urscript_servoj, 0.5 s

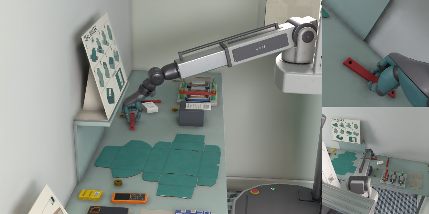R joints -19 75 199 -7 -38 12, 772 255 16, 0 0 -100, 98 21 0, 20, tips 15 28 123, 24 62 123, 7 63 123, -9 32 78, -19 32 70. Torso joints 697. Base. Camera 229 2392 941, 17 -91 -37, -98 -19 0
servoj([-0.3382, 1.3010, 0.199, -0.1287, -0.6650, 0.2062])
rq_move(201)
set_thumb([0.015, 0.028, 0.123])
set_index([0.024, 0.062, 0.123])
set_middle([0.007, 0.063, 0.123])
set_ring([-0.009, 0.032, 0.078])
set_little([-0.019, 0.032, 0.070])
set_torso([0.697])
set_base([0.000, 0.000, 0.0000])

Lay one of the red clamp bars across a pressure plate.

servoj([-0.3383, 1.2984, 0.199, -0.1310, -0.6591, 0.2079])
rq_move(249)
set_thumb([0.017, 0.050, 0.115])
set_index([0.023, 0.052, 0.120])
set_middle([0.006, 0.054, 0.119])
set_ring([-0.009, 0.031, 0.074])
set_little([-0.017, 0.031, 0.066])
